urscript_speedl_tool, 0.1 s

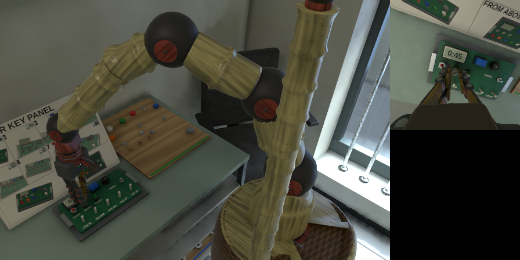R -334 872 732, 1 100 0, 40 0 92, 16. Base. Camera 946, 1 63 78, 100 -2 0

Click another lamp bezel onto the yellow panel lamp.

speedl(in_tool([-0.002, 0.010, -0.001, 0.00, 0.00, 0.00]), a=5)
rq_move(238)
set_base([0.000, 0.000, 0.00])
